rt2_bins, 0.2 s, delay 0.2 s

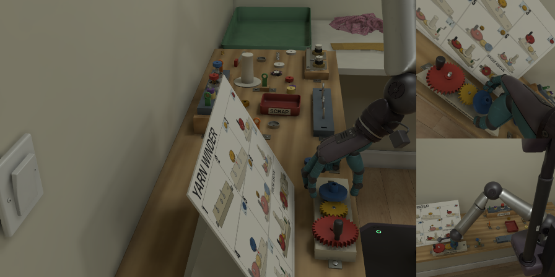R 319 516 50, 1 -2 -100, 100 9 1, 66, tips 16 6 124, 24 87 125, 6 87 125, -10 41 61, -22 39 55. Base. Camera 407 1445 673, 15 -86 -48, -99 -15 -3

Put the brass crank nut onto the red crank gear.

0 128 128 140 128 128 128 78 128 128 128 128 128 128 128 128 128 128 128 128 128 128 128 128 128 128
